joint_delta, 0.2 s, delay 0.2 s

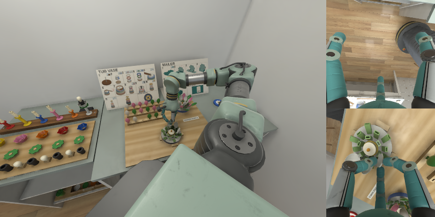R joints 93 87 -107 119 -110 93 -140, 305 -410 102, -13 21 -97, 77 -59 -23, 14, tips 0 -17 147, 12 7 145, -12 7 146. L joints 115 43 -100 74 -120 127 -105, 554 333 340, 0 0 -100, 0 -100 0, 142, tips 0 82 147, 71 -41 147, -71 -41 147. Torso joints 374. Base. Head -51 45. Camera 77 -64 612, 45 -55 -70, -77 -63 0

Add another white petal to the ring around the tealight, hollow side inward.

R521455533479488550588505t500499500i502501501m498501501 L500499500499500500499500 B500500500
